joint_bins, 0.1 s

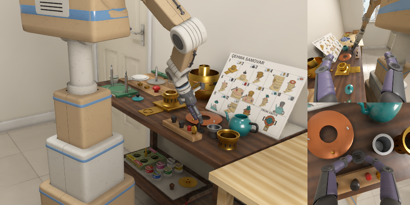R joints -15 57 -44 106 4 -56 -173, 233 -439 834, 35 -26 -90, -59 -80 0, 32, tips 0 -25 146, 0 24 147. L joints 53 39 -62 81 -65 51 111, 327 93 1144, -33 -93 -15, -94 34 1, 126, tips 0 75 146, 0 -74 147. Torso joints 678. Base. Camera -952 -1074 1392, 76 55 -34, 59 -81 1

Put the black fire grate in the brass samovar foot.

132 126 124 123 128 130 128 66 128 128 128 128 128 128 128 128 128 128 128 128 128 255 128 128 128 128 128 128 128 128 128 128
